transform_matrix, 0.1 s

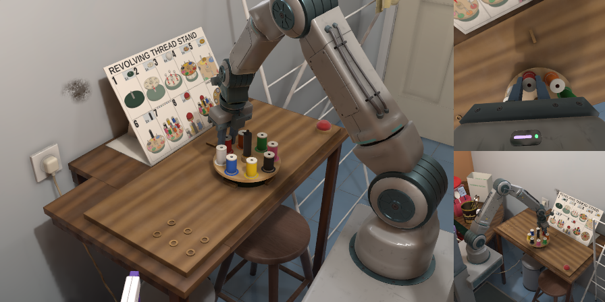R 561 -211 871, 17 -9 -98, -41 -91 1, 25. Camera -14 781 1580, 42 -73 -54, -86 -50 0
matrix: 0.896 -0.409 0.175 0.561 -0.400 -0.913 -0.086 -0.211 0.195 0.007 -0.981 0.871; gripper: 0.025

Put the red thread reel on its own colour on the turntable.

matrix: 0.896 -0.409 0.175 0.561 -0.399 -0.913 -0.086 -0.211 0.195 0.007 -0.981 0.870; gripper: 0.036
